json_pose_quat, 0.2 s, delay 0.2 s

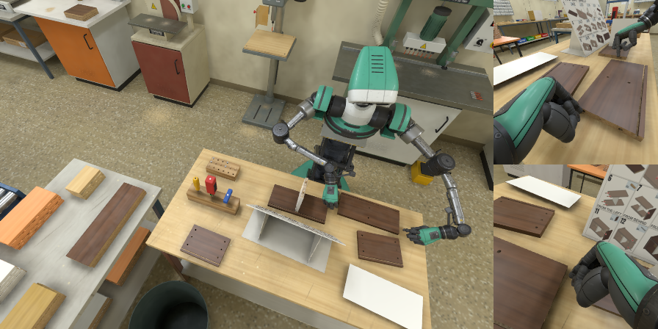R 552 30 35, 0 41 -91, 100 0 1, 0, tips 21 44 80, 17 47 124, 7 43 74, -10 41 67, -22 39 60. L 560 380 34, -27 -55 -79, -74 64 -20, 0, tips 21 -44 80, 18 -48 125, 6 -44 74, -10 -41 66, -22 -39 60. Base. Camera 1310 -230 1209, -57 -19 -80, -35 94 3
{"right": {"position": [0.552, 0.030, 0.035], "rotation": [0.146, -0.690, -0.693, -0.150], "gripper": 0.000, "thumb": [0.021, 0.044, 0.080], "index": [0.017, 0.047, 0.124], "middle": [0.007, 0.043, 0.074], "ring": [-0.010, 0.041, 0.067], "little": [-0.022, 0.039, 0.060]}, "left": {"position": [0.560, 0.380, 0.034], "rotation": [0.245, 0.363, -0.873, 0.216], "gripper": 0.000, "thumb": [0.021, -0.044, 0.080], "index": [0.018, -0.048, 0.125], "middle": [0.006, -0.044, 0.074], "ring": [-0.010, -0.041, 0.066], "little": [-0.022, -0.039, 0.060]}, "base": [0.000, 0.000, 0.000]}

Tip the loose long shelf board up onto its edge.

{"right": {"position": [0.551, 0.031, 0.009], "rotation": [0.146, -0.690, -0.693, -0.151], "index": [0.017, 0.049, 0.125], "little": [-0.022, 0.039, 0.061]}, "left": {"position": [0.560, 0.378, 0.007], "rotation": [0.244, 0.363, -0.873, 0.216], "index": [0.017, -0.048, 0.124], "middle": [0.007, -0.044, 0.074], "little": [-0.023, -0.039, 0.061]}}
